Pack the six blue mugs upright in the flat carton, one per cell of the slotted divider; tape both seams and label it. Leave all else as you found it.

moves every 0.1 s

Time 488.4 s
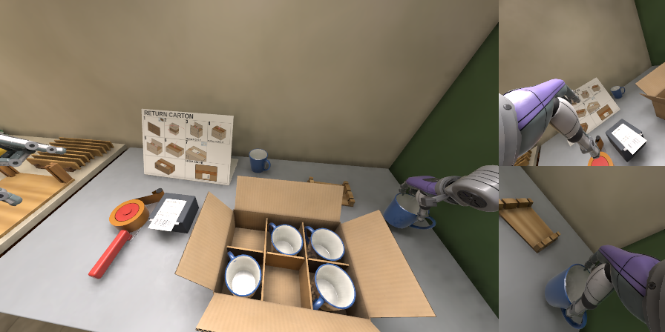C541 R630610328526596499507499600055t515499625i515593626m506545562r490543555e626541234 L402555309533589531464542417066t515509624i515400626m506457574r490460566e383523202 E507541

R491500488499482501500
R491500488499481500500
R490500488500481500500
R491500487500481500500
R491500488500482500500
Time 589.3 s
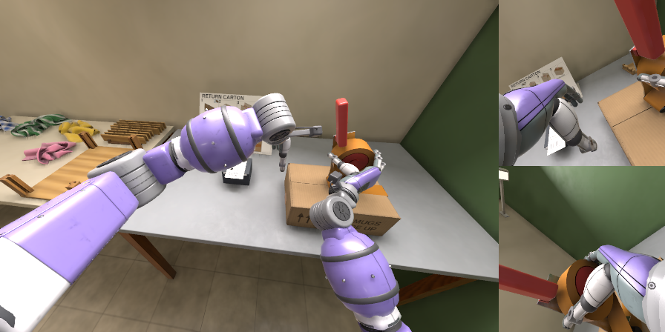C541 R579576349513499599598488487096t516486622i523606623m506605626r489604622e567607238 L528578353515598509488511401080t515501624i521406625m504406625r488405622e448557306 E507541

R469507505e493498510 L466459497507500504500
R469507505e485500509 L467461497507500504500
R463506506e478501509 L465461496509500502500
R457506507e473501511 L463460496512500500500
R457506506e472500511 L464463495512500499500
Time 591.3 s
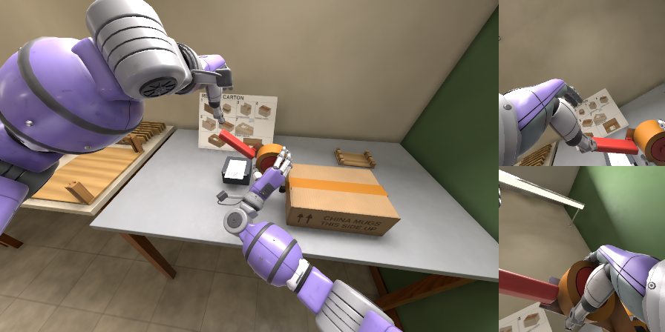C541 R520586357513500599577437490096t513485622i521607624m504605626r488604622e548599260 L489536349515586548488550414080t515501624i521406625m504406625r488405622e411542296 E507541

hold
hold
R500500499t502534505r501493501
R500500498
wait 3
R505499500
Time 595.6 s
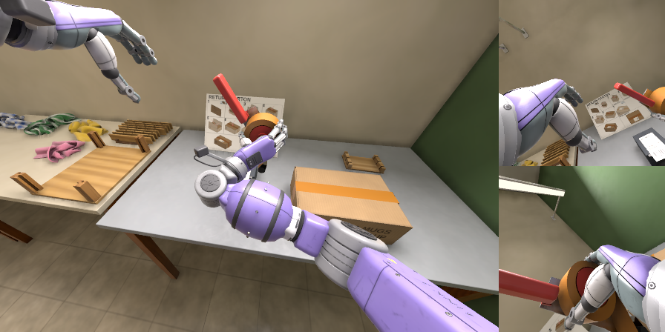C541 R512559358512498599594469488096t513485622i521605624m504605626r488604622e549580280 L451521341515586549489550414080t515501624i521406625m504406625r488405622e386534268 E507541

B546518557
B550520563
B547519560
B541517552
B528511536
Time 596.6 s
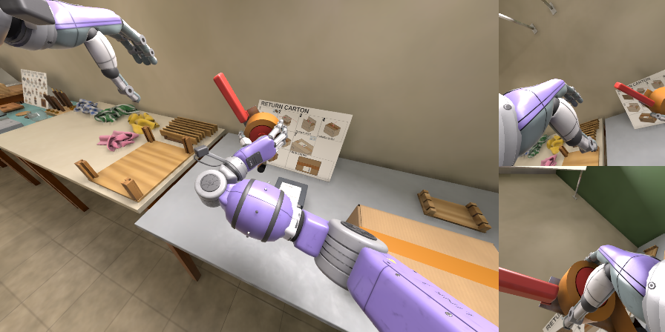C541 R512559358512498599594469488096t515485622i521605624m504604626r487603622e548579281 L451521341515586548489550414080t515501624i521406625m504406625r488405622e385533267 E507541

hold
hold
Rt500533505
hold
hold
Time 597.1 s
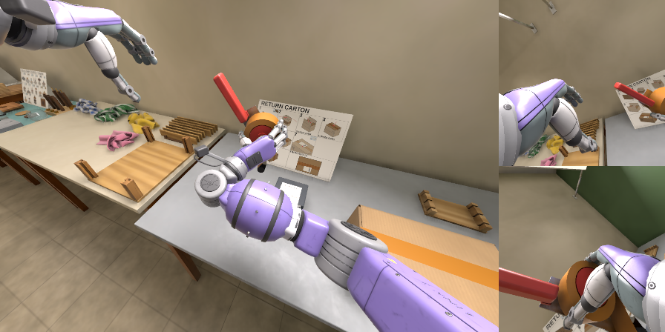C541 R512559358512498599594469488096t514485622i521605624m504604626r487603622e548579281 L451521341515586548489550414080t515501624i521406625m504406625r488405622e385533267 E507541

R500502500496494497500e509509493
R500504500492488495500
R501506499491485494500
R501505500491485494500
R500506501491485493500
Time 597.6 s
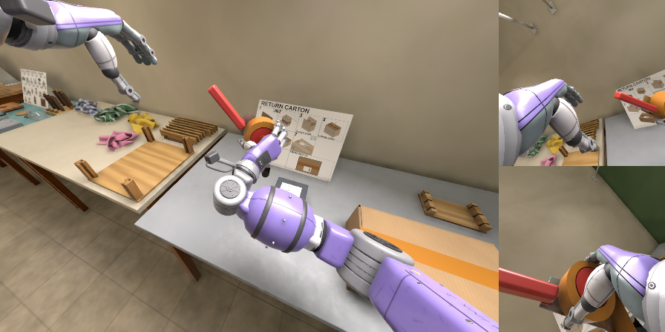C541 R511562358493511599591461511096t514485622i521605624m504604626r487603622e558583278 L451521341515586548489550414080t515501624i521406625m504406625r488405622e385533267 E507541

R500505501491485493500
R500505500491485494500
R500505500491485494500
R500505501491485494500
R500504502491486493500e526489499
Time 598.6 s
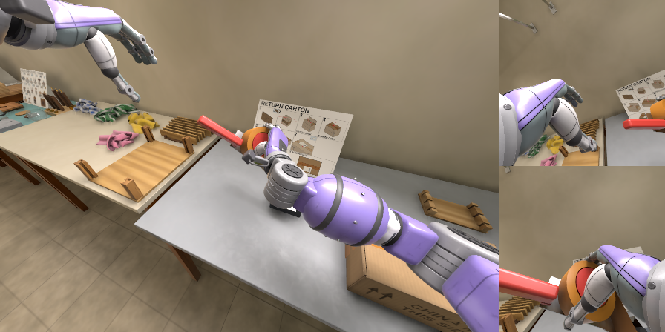C541 R509570359450549572557456569096t514485622i521605624m504604626r487603622e585573275 L451521341515586548489550414080t515501624i521406625m504406625r488405622e385533267 E507541

R500505502490485493500
R500505502491485494500
R499505503491485494500
R499505503490486493500
R499505503490485493500
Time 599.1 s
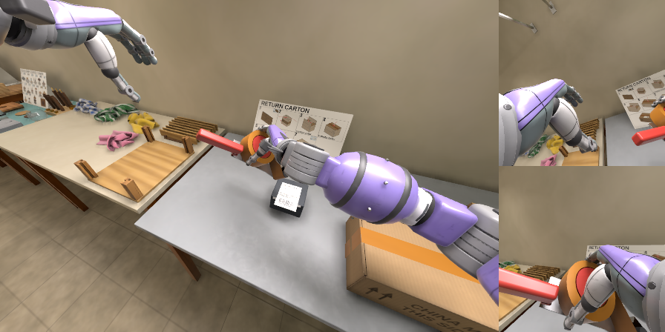C541 R508575359441568543528466590096t514485622i521605624m504604626r487603622e593563277 L451521341515586548489550414080t515501624i521406625m504406625r488405622e385533267 E507541

R499505503490485493500e508470507
R499505503491485493500e505469508
R498506502493485492500e502471509
R497507502496485491500e499475508
R497507503499485490500e496477508
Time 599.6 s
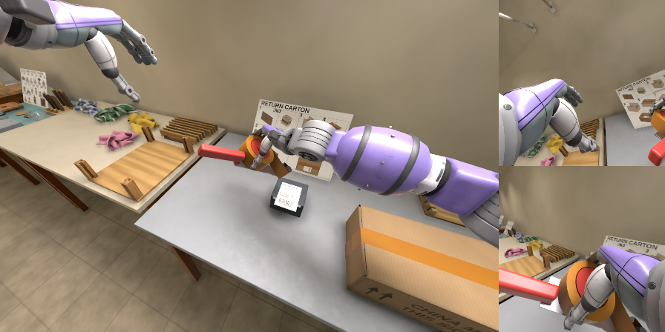C541 R506579359443580518497476597096t514485622i521605624m504604626r487603622e595549281 L451521341515586548489550414080t515501624i521406625m504406625r488405622e385534267 E507541

R497507502500485490500e495477508
R496509501500486489500
R496507502502485489500
R496507502502485489500
R496509501501485489500
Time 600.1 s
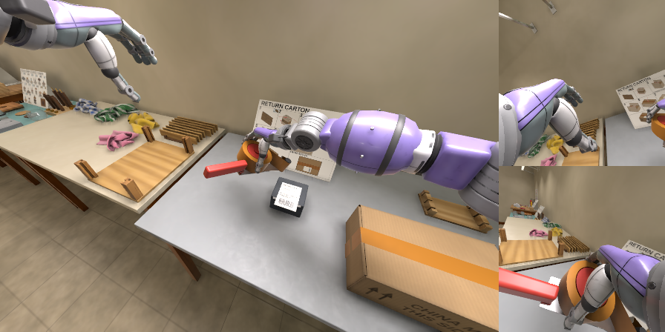C541 R505584360456589507468477592096t514485622i521605624m504604626r487603622e590538285 L451521341515586548489550414080t515501624i521406625m504406625r488405622e385533267 E507541

R495508501501485489500
R496508501501485489500
R496509501501485489500
R495509501501485489500
R495508501502485489500
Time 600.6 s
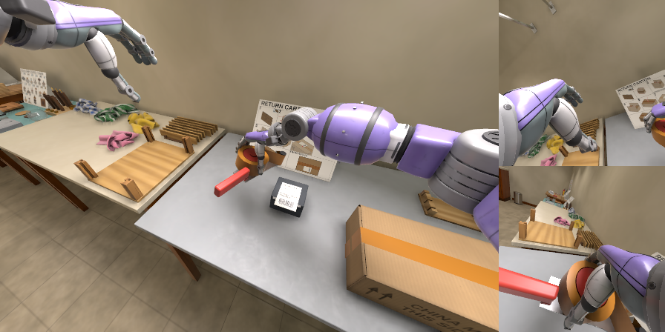C541 R503590360474596498440485579096t514485622i521605624m504604626r487603622e582538290 L451521341515586548489550414080t515501624i521406625m504406625r488405622e385533267 E507541

R495508501502485489500
R495509501501484489500
R495510500501485489500
R495514500502486490500
R496519500502489492500
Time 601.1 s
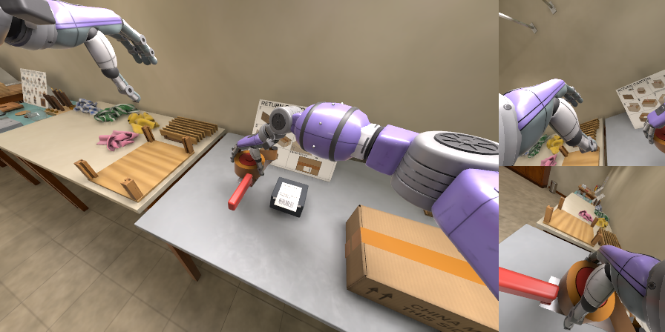C541 R501597361495600496418498557096t514485622i521605624m504604626r488603622e572541293 L451521341515586548489550414080t515501624i521406625m504406625r488405622e385533267 E507541

R498533500501494495500e485514502
R500546500500498498500e487522499
R501553500e487529498
R500551500e485530496
R500538500e487522496
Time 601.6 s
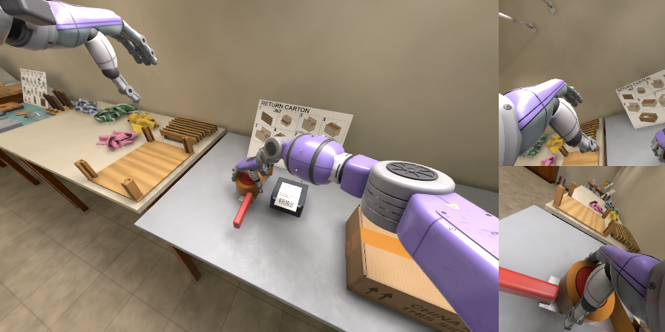C541 R501620361498600496416501554096t514485622i521605624m504604626r488603622e563553293 L451521341515586548489550414080t515501624i521406625m504406625r488405622e385533267 E507541

R500526500e489515497
R500521500e491512498
R500516500
R500509500
hold
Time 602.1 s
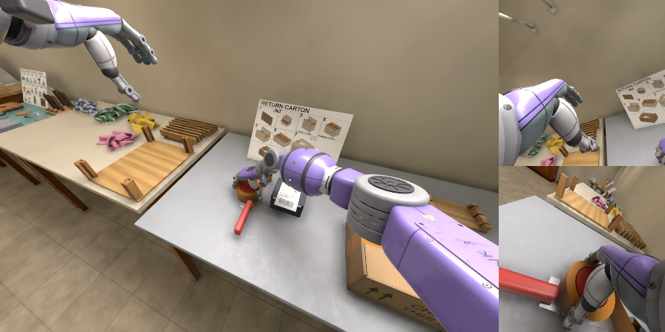C541 R501631361498600496416500554096t514485622i521605624m504604626r488603622e559560291 L451521341515586548489550414080t515501624i521406625m504406625r488405622e385533267 E507541

hold
hold
R500501500
R500503500
hold
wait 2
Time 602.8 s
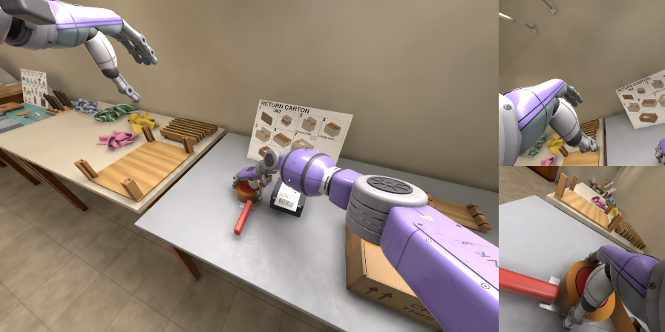C541 R501632361498600497416500554096t514485622i521605624m504604626r488603622e558560291 L451521341515586548489550414080t515501624i521406625m504406625r488405622e385533267 E507541

R500499500500500500500
hold
hold
hold
R500499500
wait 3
R500500500t499523505i500483504m499491501r502494501
R500502499t500507502i500495502m500497501r501498500
R500503499t500499500i500501500m500501500r500501500
R500503499499500499500i499500499m500501499r500501500
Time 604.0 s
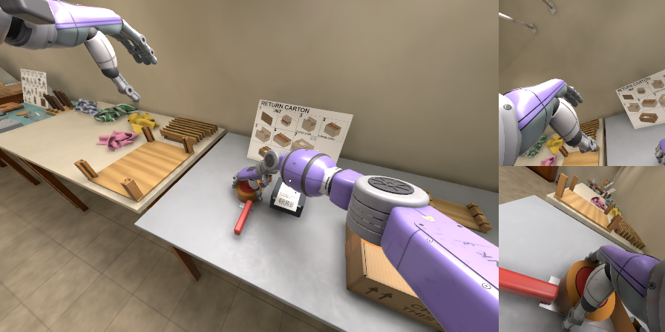C541 R501632361498600497416500554096t514483621i522609623m504606626r488604622e559560291 L451521341515586548489550414080t515501624i521406625m504406625r488405622e385533267 E507541

Rt500499500i499499499m500502498r500502500
Ri500500499m500502498r500502499
Rt501499499i500507496m500507496r500506497
Rt501491494i500515491m500512493r500513492
Rt502489492i500514491m500512493r500509494
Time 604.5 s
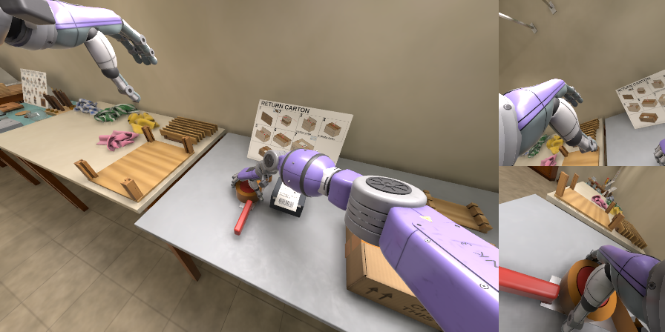C541 R501632361499600496416501554096t515477618i521615618m504613621r488612618e558560291 L451521341515586548489550414080t515501624i521406625m504406625r488405622e385533267 E507541

Rt500495496i500508495m500507496r500509494
Rt500501499i500501500
Rt499503501i500497502
Ri500497502
hold
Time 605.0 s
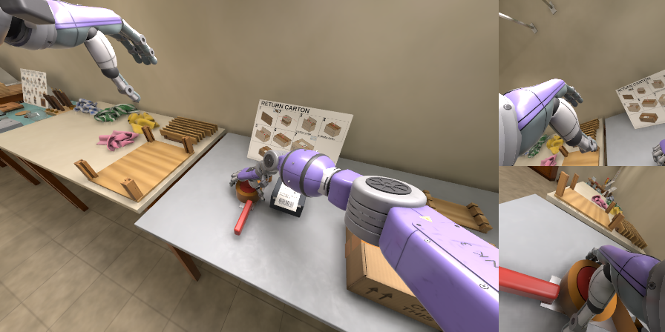C541 R501632361499600496416501554096t515473614i521620615m504620617r487621613e558560291 L451521341515586548489550414080t515501624i521406625m504406625r488405622e385533267 E507541

hold
R500478500
R500457500
R501447500
R500448499e516469505
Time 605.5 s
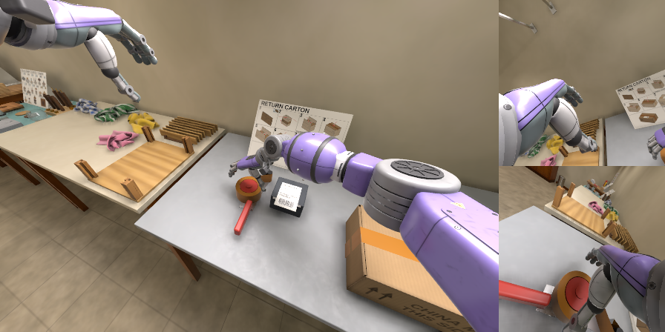C541 R501615361499600497416501554096t515473614i521620615m504620617r487621613e564552293 L451521341515586548489550414080t515501624i521406625m504406625r488405622e385533267 E507541

R500447500e513468504
R500450500e509471503
R500447500e507471502
R500449500e504473501
R500449500e502473501
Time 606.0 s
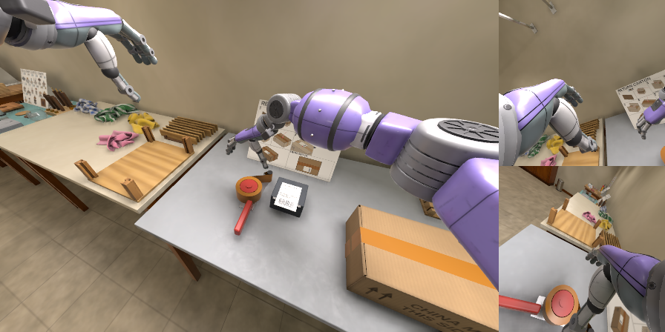C541 R501587361499600497416501554096t515473614i521620615m504620617r487621613e570536294 L451521341515586548489550414080t515501624i521406625m504406625r488405622e385533267 E507541

R500449500e501473500
R500449500e498474500
R499447501e495472499
R499449500
R500453500
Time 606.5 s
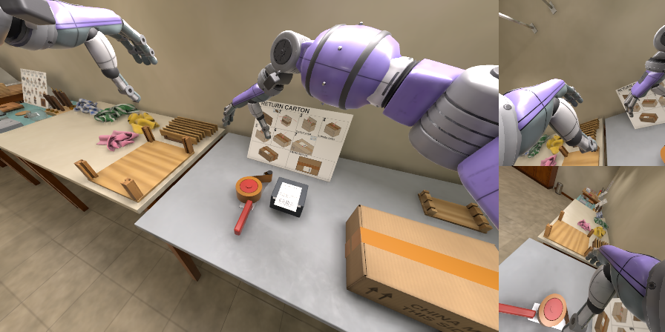C541 R501560361499600497416501554096t515473614i521620615m504620617r487621613e568522294 L451521341515586548489550414080t515501624i521406625m504406625r488405622e385533267 E507541

R500471499
R500490500
hold
hold
hold
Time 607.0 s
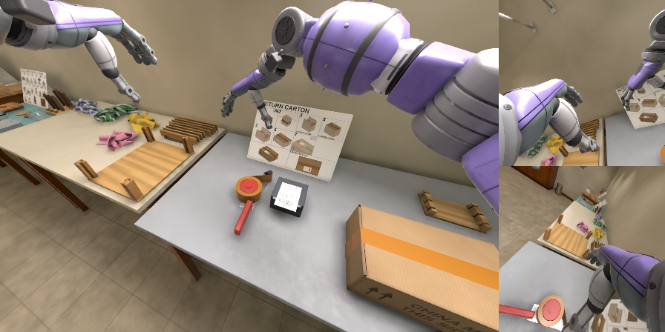C541 R501555361499600496416501554096t515473614i521620615m504620617r487621613e567518293 L451521341515586548489550414080t515501624i521406625m504406625r488405622e385533267 E507541

Re499508502
Re498518503
Re496522504
R500500500e495521503
Re493522503
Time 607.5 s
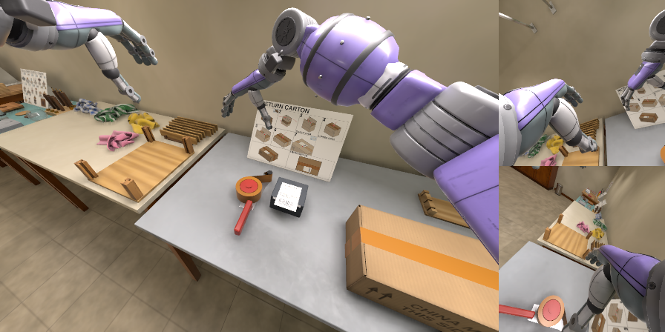C541 R501555361498600496416501554096t515473614i521620615m504620617r487621613e566527295 L451521341515586548489550414080t515501624i521406625m504406625r488405622e385533267 E507541

Re491521503
Re489520502
Re487519502
Re486518501
Re486516501
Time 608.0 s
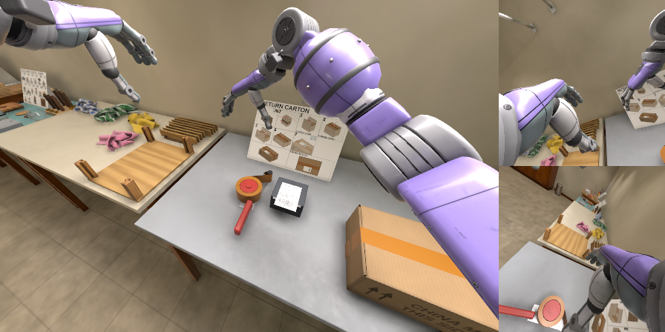C541 R501555361498600496416501554096t515473614i521620615m504620617r487621613e560537296 L451521341515586548489550414080t515501624i521406625m504406625r488405622e385533267 E507541

hold
hold
hold
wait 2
Rt500502502i501497503m500499501r500496502
Rt501506505i502493506m501495503r499474505
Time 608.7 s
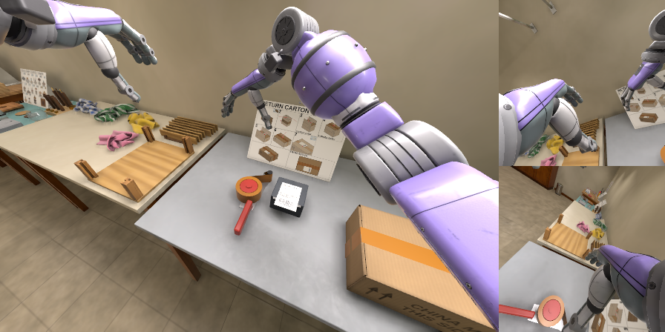C541 R501555360499600496416501554096t515474615i521619617m504620618r487618614e558539296 L451521341515586548489550414080t515501624i521406625m504406625r488405622e385533267 E507541

Rt500511507i502489508m502490506r501432488
Rt501512506i502488506m502488506r502429464
Rt502509504m501491505r503453451
Rt500505502r502485469
hold
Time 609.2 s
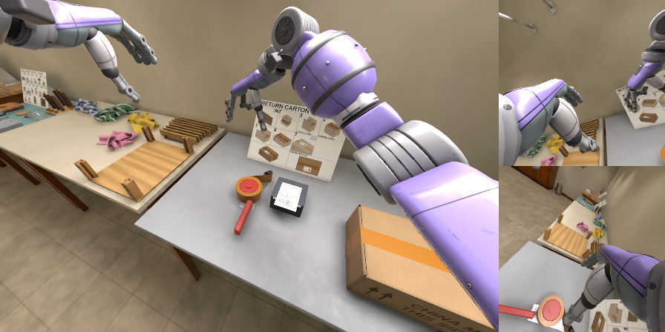C541 R501555360499600496416501554096t516488623i523601626m506607625r490540571e558539296 L451521341515586548489550414080t515501624i521406625m504406625r488405622e385533267 E507541

Rr500500494
hold
hold
hold
R504507495504506502500t500506501i500501499m500497500
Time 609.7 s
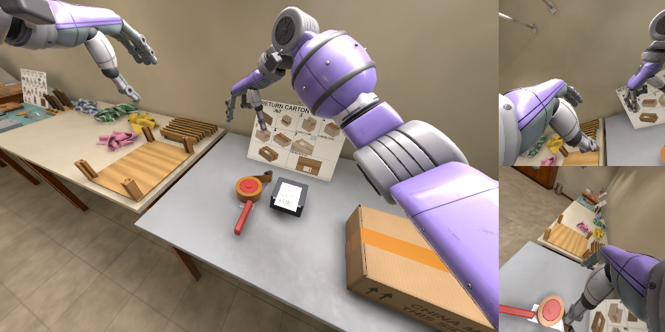C541 R501555360498600497417500555096t515488623i523601626m506606625r490540566e558539296 L451521341515586548489550414080t515501624i521406625m504406625r488405622e385533267 E507541

R508513489508512505500t500512501i500495499m500492500
R510517485509514506500t500515501i500492499m500488500
R510516485509514506500t500513500i500492499m500488500
R508517486509514506500t500512500i500491500m501488500e522536482
R508516486509514506500t500514500i500488500m501488500
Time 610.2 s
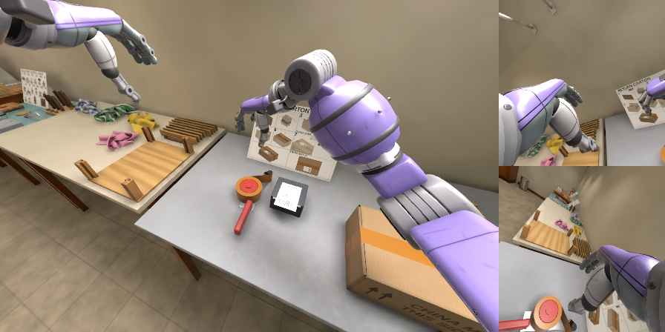C541 R505562354490599514433483572069t515507624i523590625m506591625r490540566e573558289 L451521341515586548489550414080t515501624i521406625m504406625r488405622e385533267 E507541

R508517485509514506500t500515500i500488500m500488500
R509516485508514506500t500512500i500489500m500488500
R508517486508514506500t500509500i500488500m500488500
R508516486509514505500t500503500i500489500m500488500
R508517486509514505500t500502500i500495500m500495500
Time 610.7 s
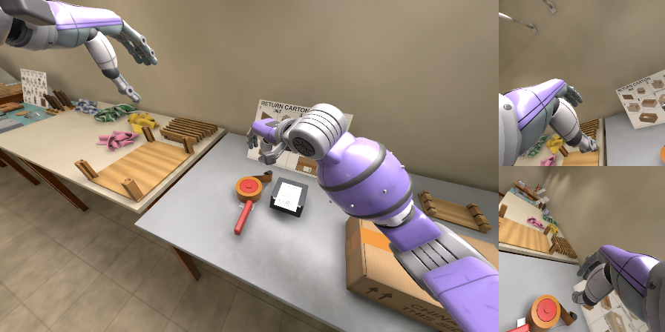C541 R510572347486592536459462583031t515524624i523570626m506570625r490540566e581575277 L451521341515586548489550414080t515501624i521406625m504406625r488405622e385533267 E507541

R507517486509514505500t500503500i500496500m500496500
R508517486509514506500t500507498i500496499m500497499r500500499
R508517486509514506500t500501500i500498500m500498500r500499500
R508518486509514504500t500505499i500497499m500497499r500499500
R508520484510515502500t501511497i500494498m500494498r500500498
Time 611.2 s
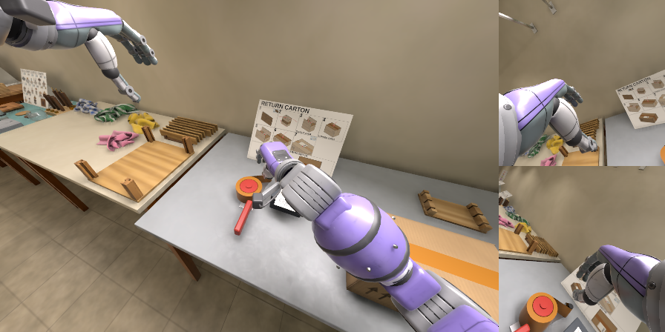C541 R514581340489583554486445582022t515529624i523565625m506566625r490540566e581590262 L451521341515586548489550414080t515501624i521406625m504406625r488405622e385533267 E507541

R509521483511515500500t500499500i500501500m500501500r500501500
R509522482511515498500t499495501e494522469
R509523481510515498500t499492502r500500502
R510523482510515498500m500501501
R509523483511515498500
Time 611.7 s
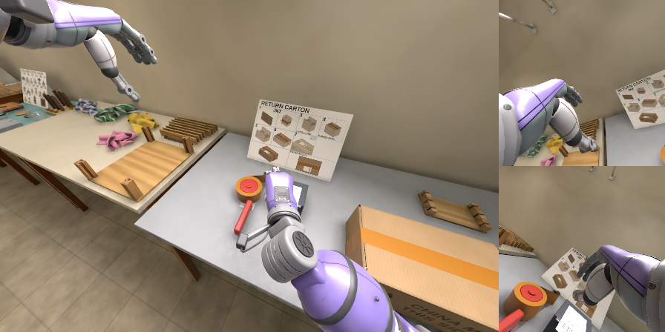C541 R520592330508571570506430571026t515527624i523567625m506568625r490540566e576602244 L451521341515586548489550414080t515501624i521406625m504406625r488405622e385533267 E507541

R509523483511515497500
R510523482510515497500
R510523482510515498500e490508478
R509523483511515498500e490506482
R508522484510514498500
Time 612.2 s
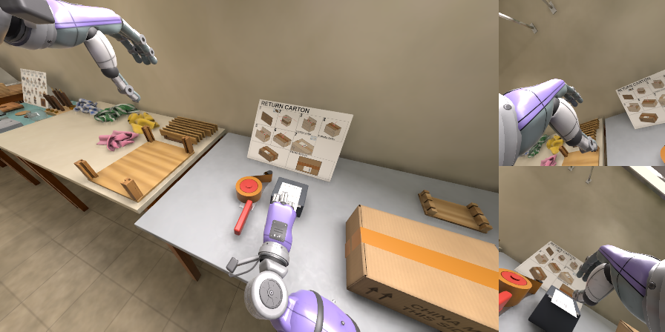C541 R526604321530556577520417553026t515526624i523567625m506567625r490540566e571607231 L451521341515586548489550414080t515501624i521406625m504406625r488405622e385533267 E507541

R505514489507509498500
hold
hold
hold
R503513506
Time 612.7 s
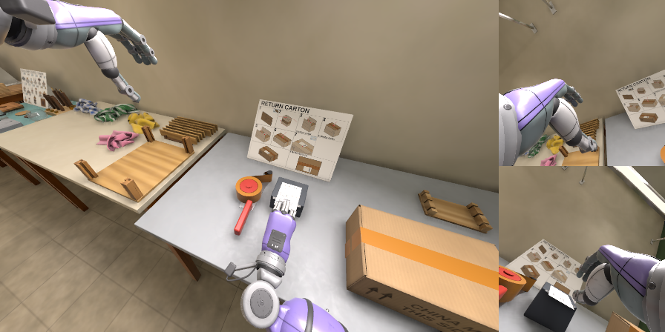C541 R527606319535552578521415548026t515526624i523567625m506567625r490540566e568608228 L451521341515586548489550414080t515501624i521406625m504406625r488405622e385533267 E507541

R505527511
R506533513
R505529513
R506520515
R508511518
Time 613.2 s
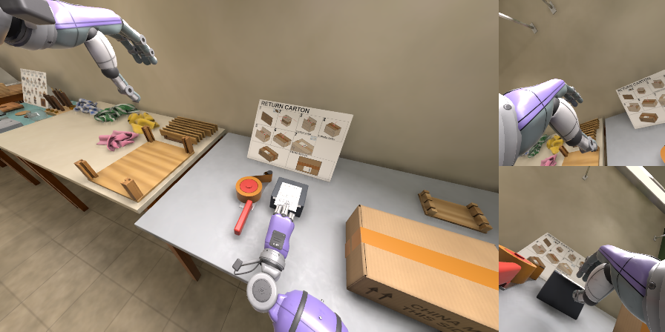C541 R530620327535552578521415548026t515526624i523567625m506567625r490540566e568608231 L451521341515586548489550414080t515501624i521406625m504406625r488405622e385533267 E507541

R508504518499501501500e502497513
R507501516
R507500516
R507500515
R504499509
